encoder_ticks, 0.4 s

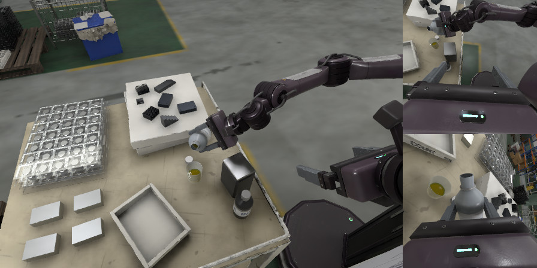R joints 73 -3 -75 61 -35 -44 -146, 683 189 118, 74 33 -59, 67 -27 69, 58. L joints 72 112 -29 133 -66 50 -81, 349 277 333, 41 -55 -73, -73 -68 10, 110. Torso joints 683. Camera 461 596 683, 30 -58 -75, -89 -45 -1
2878,2009,1197,2746,1654,1542,390,58,2870,3325,1720,3561,1297,2613,1125,110,683

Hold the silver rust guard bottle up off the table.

2896,2008,1226,2753,1613,1531,401,48,2852,3313,1737,3565,1286,2602,1129,70,683
